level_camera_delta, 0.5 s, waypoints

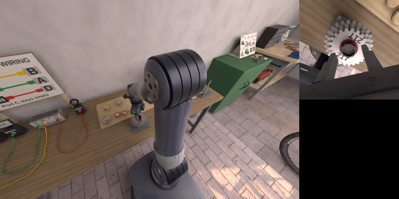R -75 560 390, 0 100 0, 22 0 98, 52. Base. Camera 688, 0 72 69, 100 0 0

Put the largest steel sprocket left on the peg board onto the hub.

R508423569500496500538 B500500500
